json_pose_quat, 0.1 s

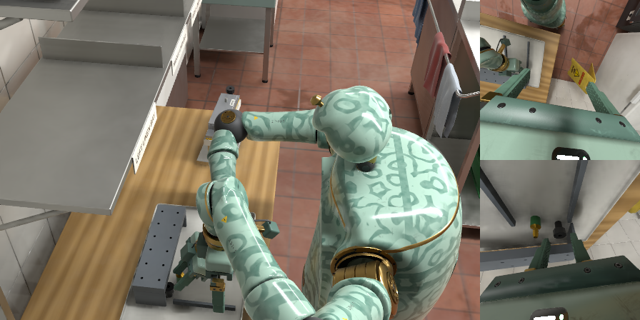R 462 33 72, 55 14 -82, -24 97 0, 40. L 323 231 352, 0 0 -100, 0 100 0, 110. Base. Camera 233 870 1221, 7 -75 -66, -99 -11 2
{"right": {"position": [0.462, 0.033, 0.072], "rotation": [0.297, -0.115, 0.947, 0.038], "gripper": 0.040}, "left": {"position": [0.323, 0.231, 0.352], "rotation": [0.000, 0.001, -1.000, -0.002], "gripper": 0.110}, "base": [0.000, 0.000, 0.000]}

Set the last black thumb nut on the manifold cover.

{"right": {"position": [0.463, 0.033, 0.070], "rotation": [0.298, -0.115, 0.947, 0.037]}, "left": {"position": [0.323, 0.230, 0.352]}}
